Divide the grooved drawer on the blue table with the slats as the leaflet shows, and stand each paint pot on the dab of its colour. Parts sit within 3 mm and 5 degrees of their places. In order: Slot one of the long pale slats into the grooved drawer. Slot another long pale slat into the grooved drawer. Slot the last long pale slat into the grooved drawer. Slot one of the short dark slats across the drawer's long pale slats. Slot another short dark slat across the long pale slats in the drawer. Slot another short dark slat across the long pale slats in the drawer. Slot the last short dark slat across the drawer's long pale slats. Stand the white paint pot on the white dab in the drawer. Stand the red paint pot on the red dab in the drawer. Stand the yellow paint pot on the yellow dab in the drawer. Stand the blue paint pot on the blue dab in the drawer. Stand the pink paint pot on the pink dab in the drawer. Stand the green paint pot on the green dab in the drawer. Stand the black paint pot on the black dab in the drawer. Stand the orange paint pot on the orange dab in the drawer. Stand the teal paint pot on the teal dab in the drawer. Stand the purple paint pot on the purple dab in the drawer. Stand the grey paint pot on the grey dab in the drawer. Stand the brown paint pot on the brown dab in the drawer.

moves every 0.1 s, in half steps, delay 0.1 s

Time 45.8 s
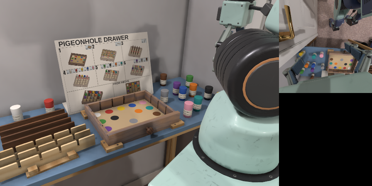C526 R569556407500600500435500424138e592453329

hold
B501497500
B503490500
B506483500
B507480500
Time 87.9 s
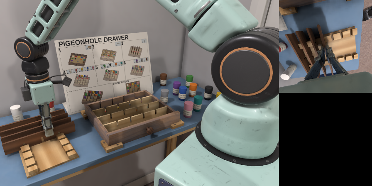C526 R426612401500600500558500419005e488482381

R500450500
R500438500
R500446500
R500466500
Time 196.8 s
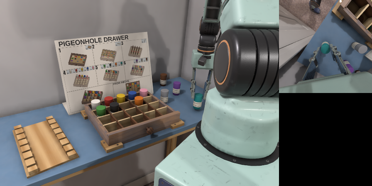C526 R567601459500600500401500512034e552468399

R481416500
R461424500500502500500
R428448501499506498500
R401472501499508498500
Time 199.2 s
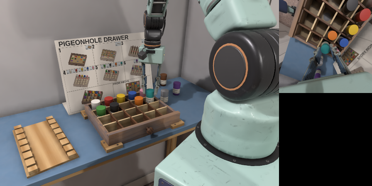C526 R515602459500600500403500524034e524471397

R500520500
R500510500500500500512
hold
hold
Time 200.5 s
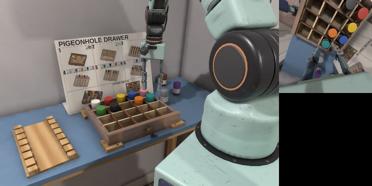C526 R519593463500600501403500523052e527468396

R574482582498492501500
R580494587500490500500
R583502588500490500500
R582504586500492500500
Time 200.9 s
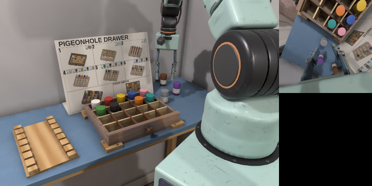C526 R536591481500600499401500516052e536477406

R573514580503494501500
R560524566503494501500
R537530543
R518534522502498499500
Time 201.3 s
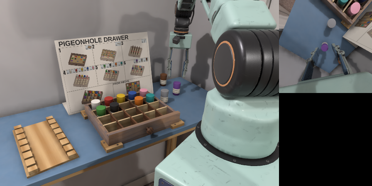C526 R549595495500600499401500512052e544492415

R504524507
R501514502
R500506500
hold
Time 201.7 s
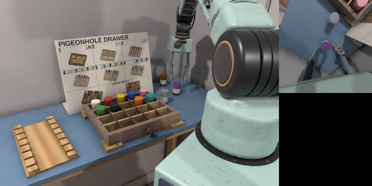C526 R550599496500600500401500512052e545494416

hold
hold
R498514501
R498528501
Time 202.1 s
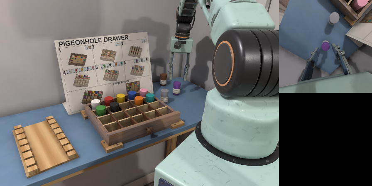C526 R550600496500600500401500512052e544495417

R499536503
R501532502500500500489
R500522500
R500512500
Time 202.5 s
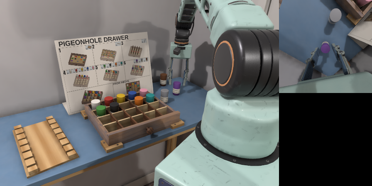C526 R550607497500600500401500512045e544499418

hold
R500500500
R500500500500500500460
hold
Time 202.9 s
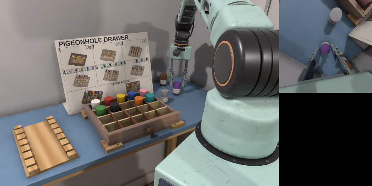C526 R550607497500600500401500512036e544499418

hold
hold
hold
hold
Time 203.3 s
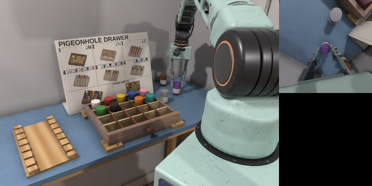C526 R550607497500600500401500512034e544499418

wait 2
R500488500
R500470500
R500442500
R498422497
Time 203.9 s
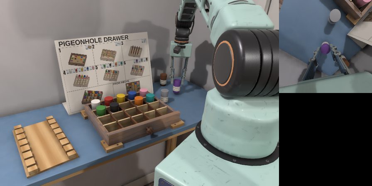C526 R550601497500600500401500512034e544495417

R486414485
R469422467
R446448444
R426472423
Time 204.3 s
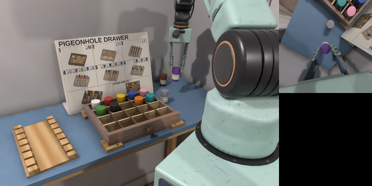C526 R543585490500600500401500512034e541481409

R416490413
R414496409
R416500410
R416500410
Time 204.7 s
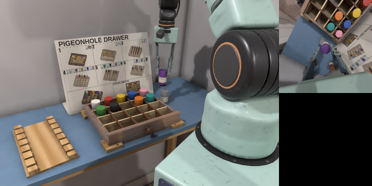C526 R524584470500600501401500512034e531467396

R416500410
R417498412
R415498411
R415500411
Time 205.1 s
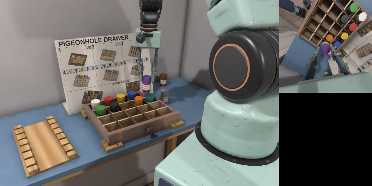C526 R506584451500600500401500512034e524459384

R415500411
R416500410
R417500412
R418502414
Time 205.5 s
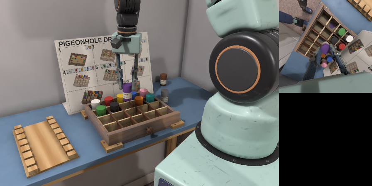C526 R487584431500600500401500512034e517455374

R427512425
R444524440
R468534466
R488536488500500500500e486514515
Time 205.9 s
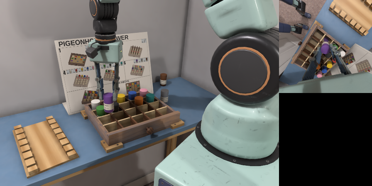C526 R474589418500600500401500511034e511456369

R499526498
R500514500
R500506500
hold
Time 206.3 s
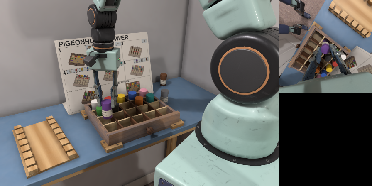C526 R474593418500600500401500512034e510457372

hold
hold
R500508500
R498520501
R498538501
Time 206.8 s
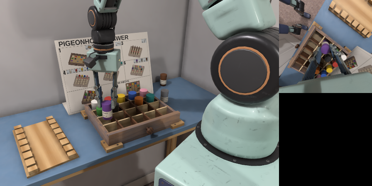C526 R474595418500600500401500512034e509459373

R498548501
R498546501
R498536501
R497520499
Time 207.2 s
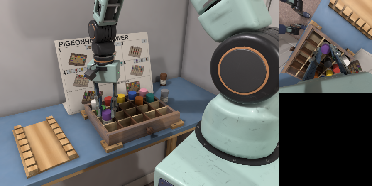C526 R474605418500600500401500511034e505464377

R499510498500500500512
R500504500
hold
hold
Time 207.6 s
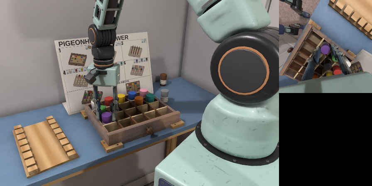C526 R473606418500600500401500511046e504465378

hold
hold
R500486500
R500470500
R505452504
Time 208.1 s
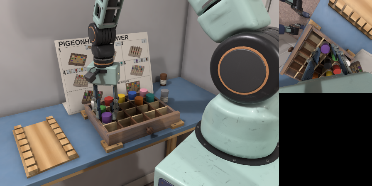C526 R473603418500600500401500512046e505463376

R514440512500500500506
R538446536
R561462559
R578480577
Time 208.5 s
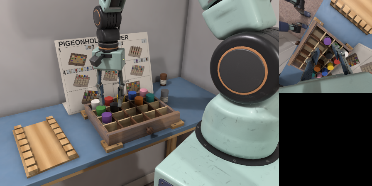C526 R481592426500600500401500511052e513458375

R587492583
R591500586
R591500586
R592500587
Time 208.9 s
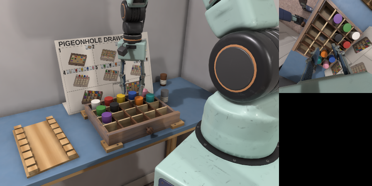C526 R501591444500600500401500512052e522460385

R589500587
R589502587
R588504585
R582512579
